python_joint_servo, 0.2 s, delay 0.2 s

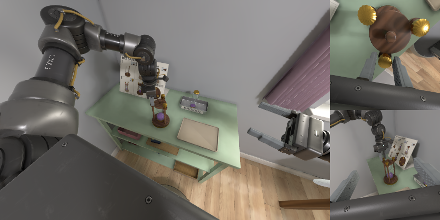R joints 32 45 -7 137 -54 10 -99, 427 -134 1184, 25 97 -7, 97 -24 8, 110. L joints 114 40 -120 109 -71 13 -79, 502 303 1003, 0 0 -100, -83 -56 0, 32. Torso joints 758. Camera 120 34 1451, 59 29 -75, 44 -90 0
right.servo_j([0.567, 0.788, -0.114, 2.398, -0.937, 0.178, -1.727])
right.gripper.move(0.110)
left.servo_j([1.986, 0.692, -2.087, 1.911, -1.239, 0.221, -1.375])
left.gripper.move(0.032)
torso.move(0.758)

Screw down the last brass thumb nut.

right.servo_j([0.571, 0.788, -0.114, 2.399, -0.937, 0.178, -1.723])
left.servo_j([1.968, 0.702, -2.049, 1.912, -1.267, 0.214, -0.526])
torso.move(0.757)
